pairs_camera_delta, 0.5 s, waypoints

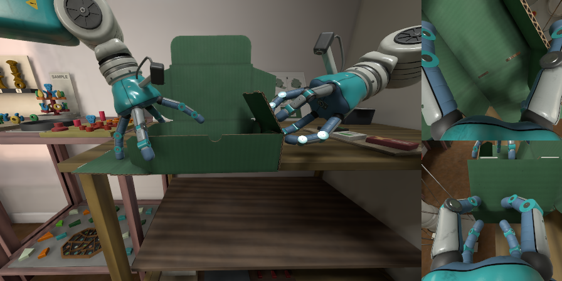R 127 -28 253, -86 49 12, 33 38 86, 46, tips 0 -31 124, 28 0 123, 0 29 123, -29 0 123. L -100 2 294, 38 86 34, 15 30 -94, 126, tips 0 92 111, 90 0 112, 0 -91 111, -90 0 111. Base. Head 0 17. Camera 126, 0 -96 -30

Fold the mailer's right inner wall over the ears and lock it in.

R: position x=-7 y=+0 z=+6 rotation rx=+0.2 ry=+2.3 rz=-7.2 grip=+8 thumb thumb_x=+0 thumb_y=-7 thumb_z=+0 index index_x=+7 index_y=+0 index_z=+1 middle middle_x=+0 middle_y=+2 middle_z=+0 ring ring_x=-2 ring_y=+0 ring_z=+0 | L: position x=+0 y=+4 z=+1 rotation rx=+0.0 ry=-0.1 rz=-1.1 thumb thumb_x=+0 thumb_y=-3 thumb_z=+2 index index_x=+0 index_y=+0 index_z=+0 middle middle_x=+0 middle_y=+0 middle_z=+0 ring ring_x=+0 ring_y=+0 ring_z=+0 | base forward=+0 left=+0 turn_left=+0.0
